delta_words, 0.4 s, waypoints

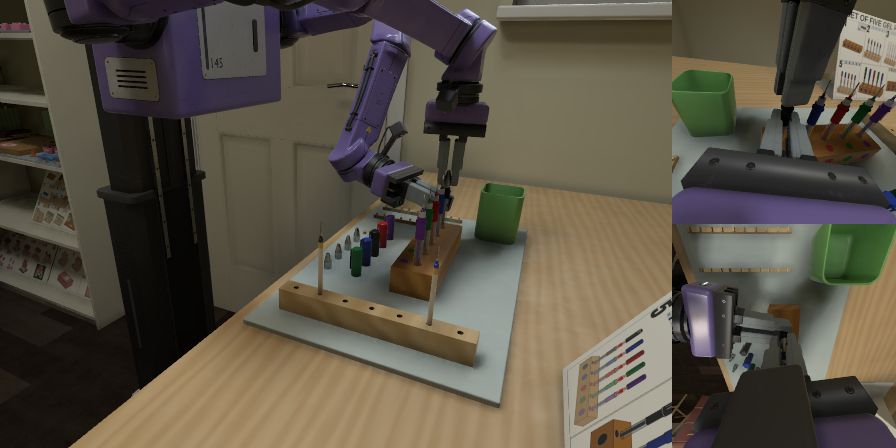R 194 190 699, 0 100 0, 97 0 -26, 11. L 191 239 702, 74 21 -64, -65 0 -76, 12. Base. Camera 333, 1 37 93, 100 -2 0

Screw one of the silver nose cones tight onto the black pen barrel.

R cw 36 close 11 L away 1 tipaway 0 close 12 B500500500
